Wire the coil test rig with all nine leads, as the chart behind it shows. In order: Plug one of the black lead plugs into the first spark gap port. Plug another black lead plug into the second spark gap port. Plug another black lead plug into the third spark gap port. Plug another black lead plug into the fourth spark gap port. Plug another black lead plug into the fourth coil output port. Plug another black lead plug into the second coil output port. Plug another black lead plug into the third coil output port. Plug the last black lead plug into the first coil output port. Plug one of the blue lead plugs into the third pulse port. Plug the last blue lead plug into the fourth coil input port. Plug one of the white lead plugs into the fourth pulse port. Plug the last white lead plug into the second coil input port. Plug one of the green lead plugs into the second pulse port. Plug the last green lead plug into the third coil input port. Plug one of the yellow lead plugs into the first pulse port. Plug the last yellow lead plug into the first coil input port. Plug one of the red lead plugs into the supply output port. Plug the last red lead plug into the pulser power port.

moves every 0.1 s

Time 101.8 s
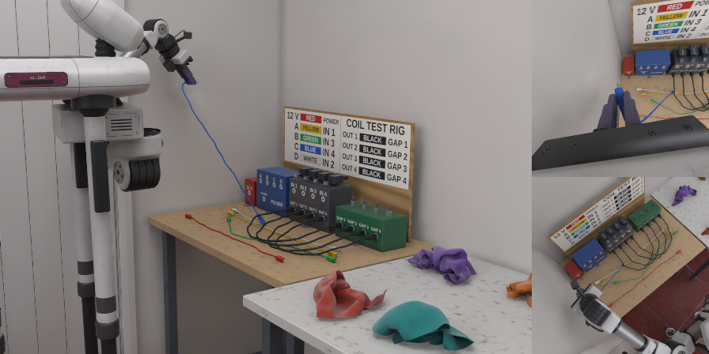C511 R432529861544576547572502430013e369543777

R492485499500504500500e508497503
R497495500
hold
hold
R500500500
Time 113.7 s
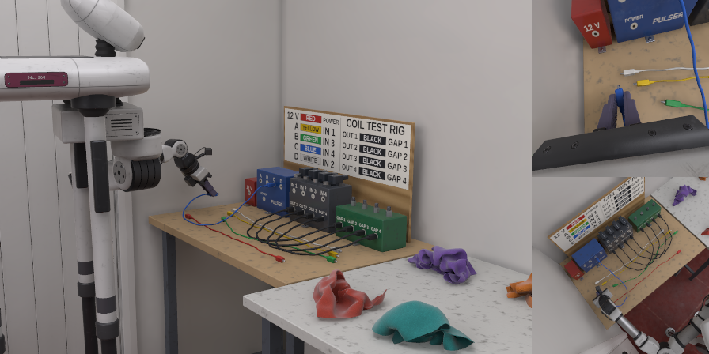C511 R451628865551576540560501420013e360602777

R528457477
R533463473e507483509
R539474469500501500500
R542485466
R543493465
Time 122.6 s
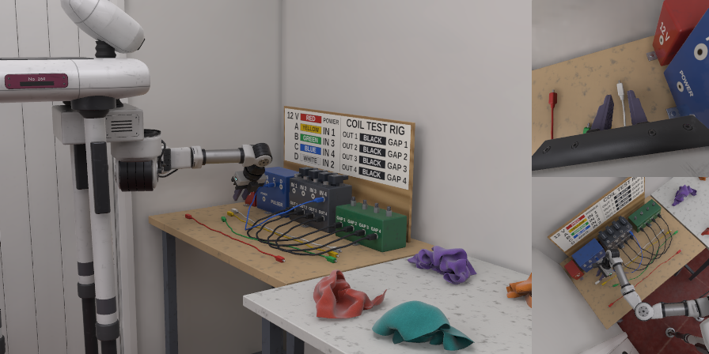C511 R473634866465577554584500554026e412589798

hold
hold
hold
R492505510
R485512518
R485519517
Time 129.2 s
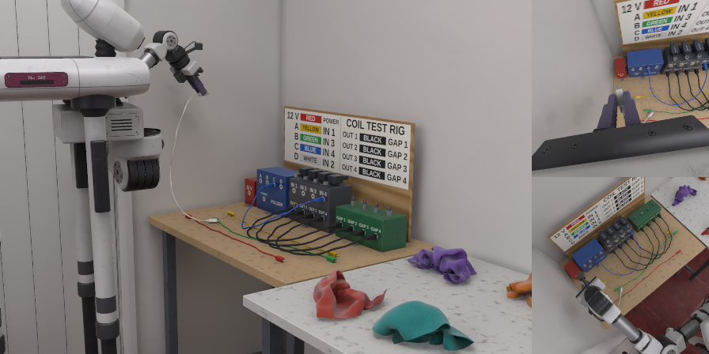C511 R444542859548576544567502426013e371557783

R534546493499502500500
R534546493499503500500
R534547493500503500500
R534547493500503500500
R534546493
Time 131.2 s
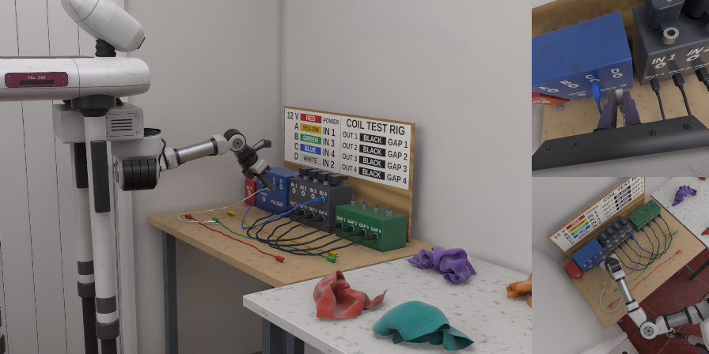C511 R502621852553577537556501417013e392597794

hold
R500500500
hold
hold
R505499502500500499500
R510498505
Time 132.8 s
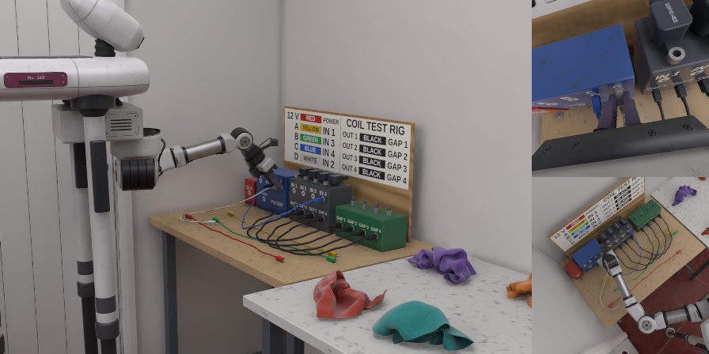C511 R508621856553577536556500417013e398595795

R499499500
hold
hold
R500499500500500500513
hold
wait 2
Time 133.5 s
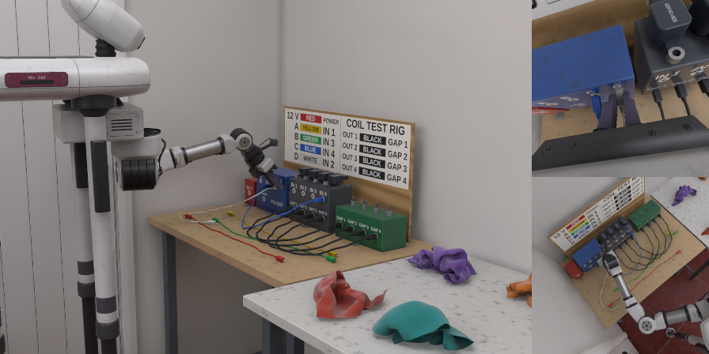C511 R508621856553576537556501417013e398596795

hold
hold
R496496498
R490486494
R480483490500504500500
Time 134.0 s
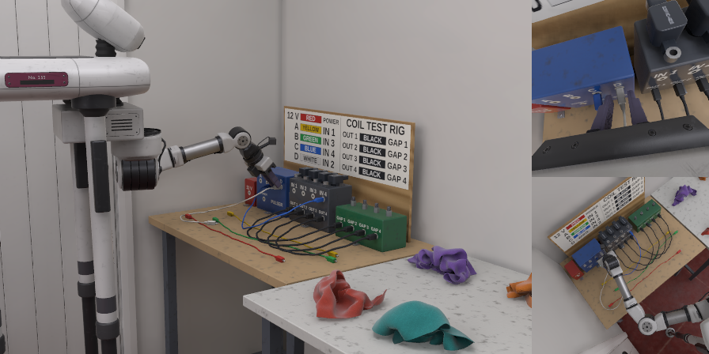C511 R506618855553576537556501417026e396595795

R470491486500510500500e470508491
R462503485500516500500
R458511483500518500500
R455515482500519500500
R453517481500518500500
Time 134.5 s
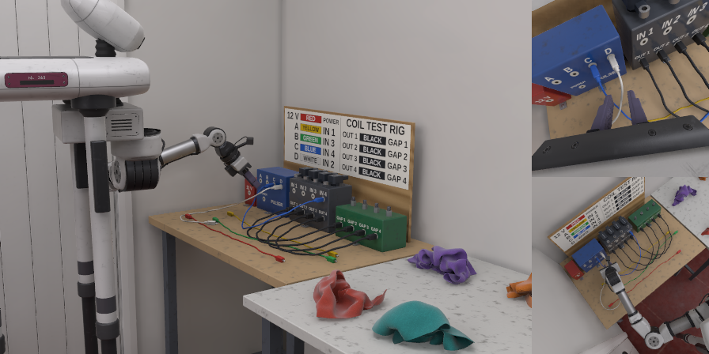C511 R487619846561576524534502406026e378601788

R451518481499518500500
R451518481499518500500
R451518481499519500500
R450518480500519500500
R450518480500519501500
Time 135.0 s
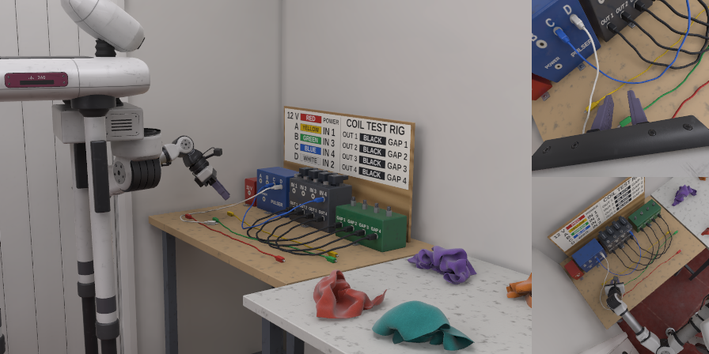C511 R462628837565576504503502400026e362611775

R451518480499519501500
R457515483499517500500
R467512487499513500500
R479508492500508501500
R491504496500504501500
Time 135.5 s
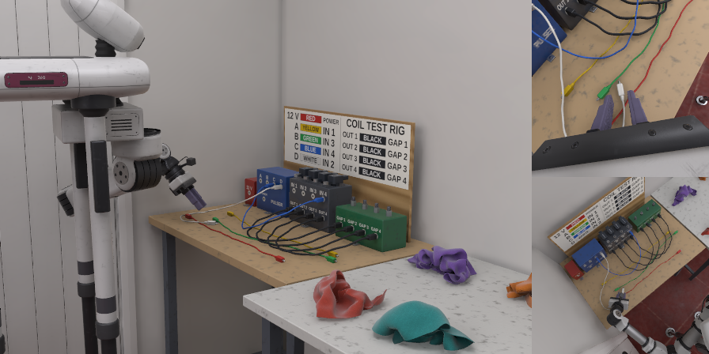C511 R443635829564576488479502402026e354615767

hold
hold
hold
hold
R510509500499499500500
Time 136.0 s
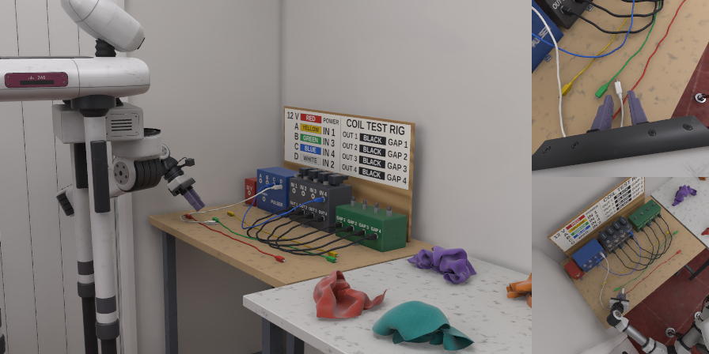C511 R442635829563577487478502403026e354614767

R519518501
R520522500499499500500
R514520500
R509518499500499500500
R506517499
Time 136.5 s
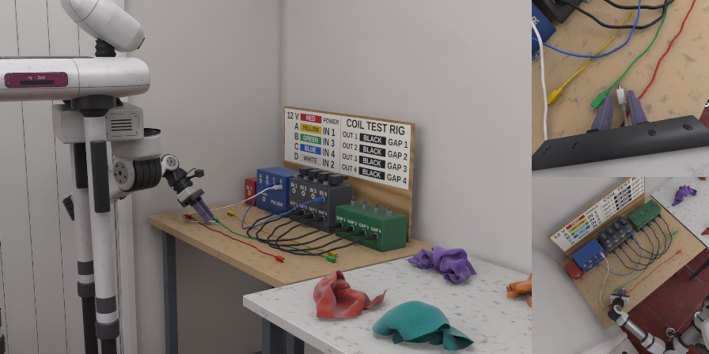C511 R450645829563576487479501402026e358619768

R503511500
hold
hold
hold
R500500500500500500474
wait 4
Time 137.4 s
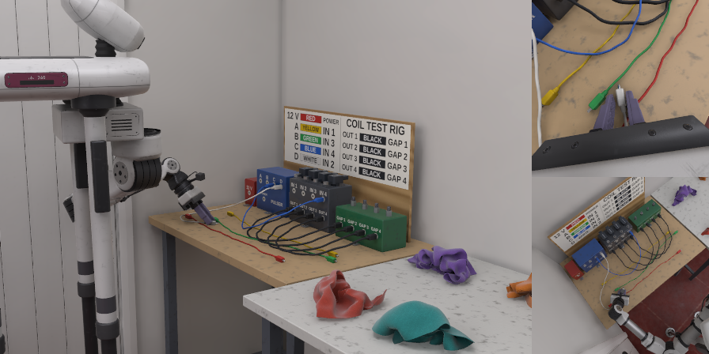C511 R451647829563576487479501402014e359620768

hold
hold
hold
R500493500
R501480500500499500500
R507465500500495500500
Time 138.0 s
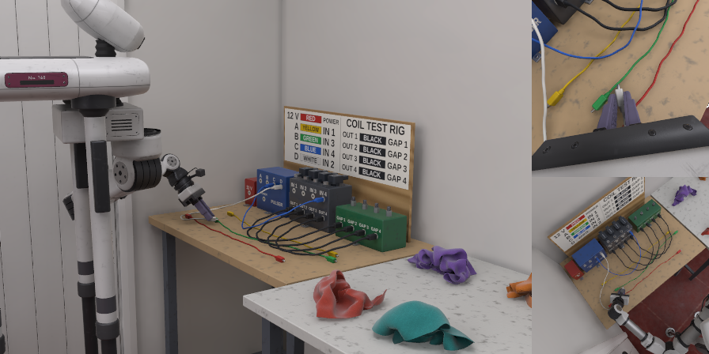C511 R451642829563576488481501402013e358619768

R516454500500490500500e499483509
R525450499500486500500e502481512
R531450498500484500500
R538456496500483500500
R545465495500482500500
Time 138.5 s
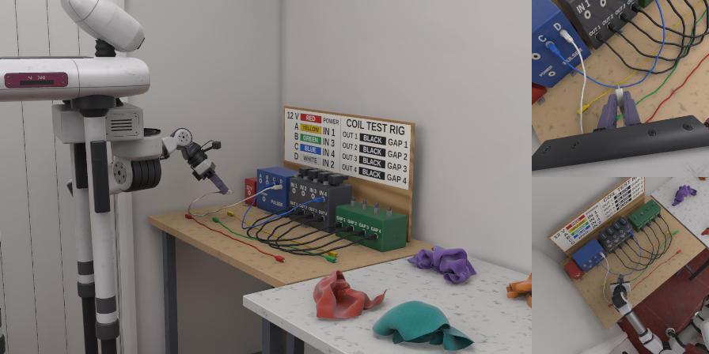C511 R466618828564577505506501400013e360607775

R552477495500481500500
R555487494501482499500
R557495493501483499500
R558499493500484500500
R557501493500484500500
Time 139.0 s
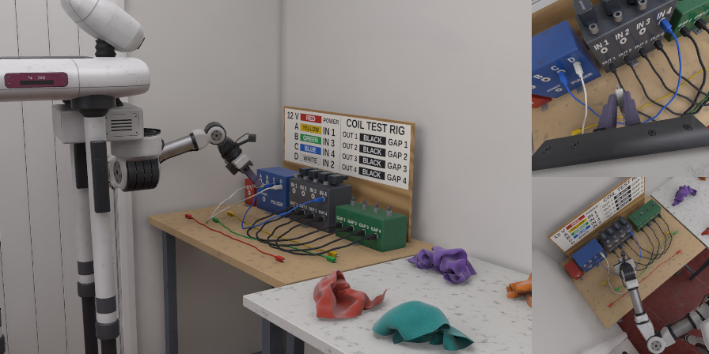C511 R495613825560577523536501407013e375597788

R556503494500483500500
R552506496500483499500
R546511499500486500500
R536516502501490500500
R524518505
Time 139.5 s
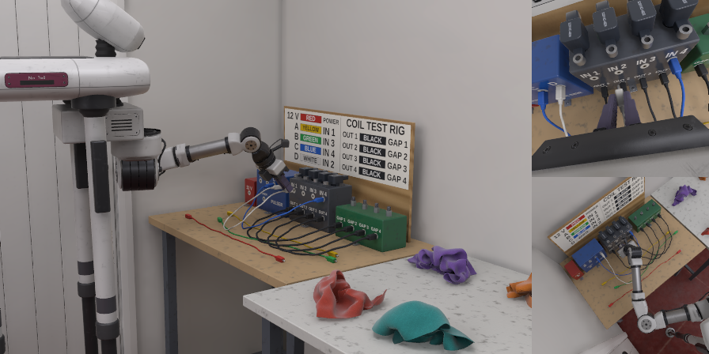C511 R518618824553576537556501417013e399593796

R513515506
hold
R501502501
hold
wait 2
R505501502501500498500
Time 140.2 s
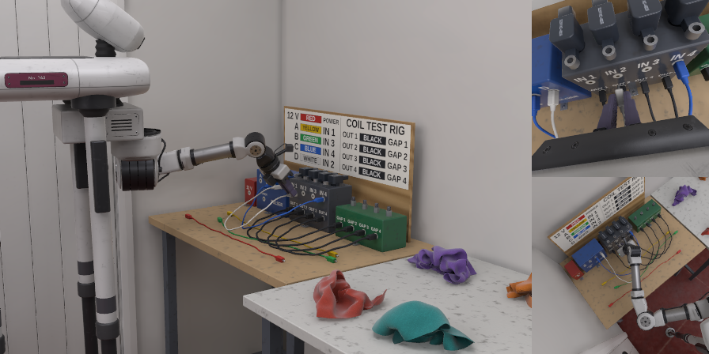C511 R521621825553576537557501418013e402595796

R510501504503500496500
R511502505
R509501506501500498500
R508500506
R507500505
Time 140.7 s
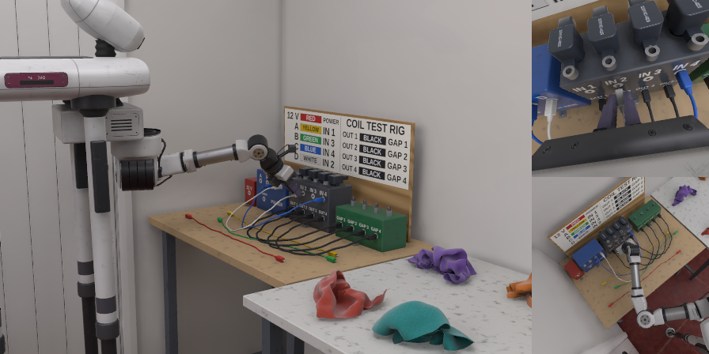C511 R525621827556573539557500417013e404597796

R506500504
hold
hold
R507501505
R510501507
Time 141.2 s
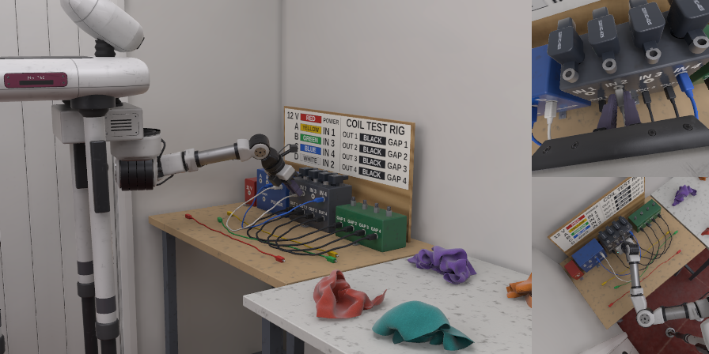C511 R526621828556573539557500418013e406596796

R509501507
R507501505
R503501503
R500501501502500498500
R500501500
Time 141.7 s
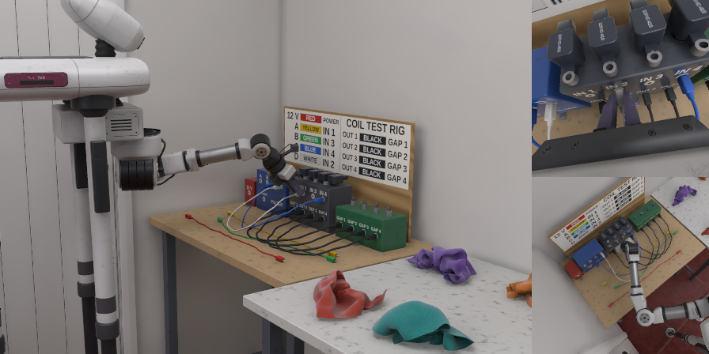C511 R526621828556573539557500418013e406596796

hold
hold
R500501500500500500513
hold
hold
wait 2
